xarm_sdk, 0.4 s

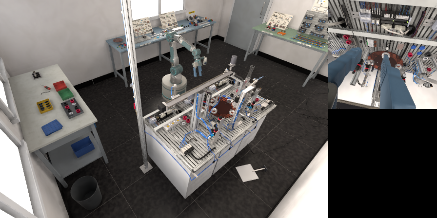R 422 7 1131, 49 -11 -86, 19 98 -1, 51. Base. Camera 1568 -1380 2240, -58 45 -68, 61 79 0
arm.set_servo_cartesian([421.6, 6.6, 1131.0, -179.2, 30.1, 169.3])
arm.set_gripper_position(480)
base.move(0.0, 0.0, 0.0)

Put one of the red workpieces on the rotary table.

arm.set_servo_cartesian([467.9, 55.9, 1090.7, -178.6, 27.0, 181.2])
base.move(0.1, -0.2, 0.0)
